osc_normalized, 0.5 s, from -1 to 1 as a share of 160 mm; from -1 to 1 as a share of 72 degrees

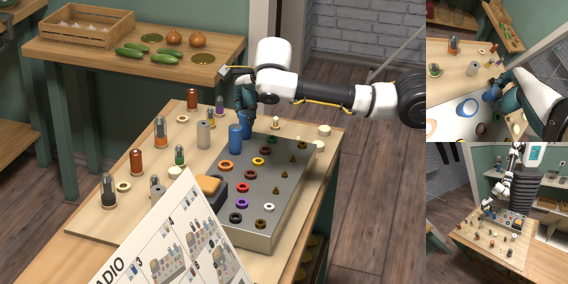R 521 -419 119, 0 0 -100, 28 -96 0, 23, tips 12 27 124, 24 66 125, 6 64 125, -10 43 56, -22 42 51. Base. Camera 636 896 882, -2 -84 -53, -100 3 0

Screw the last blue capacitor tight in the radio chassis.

[0.006, -0.001, -0.002, 0.002, -0.002, -0.586, 0.89, 0.021, 0.005, -0.004, 0.000, 0.000, 0.000, 0.000, 0.000, 0.000, 0.000, 0.000, 0.000, 0.000, 0.000, 0.000, 0.000, 0.000, 0.000]
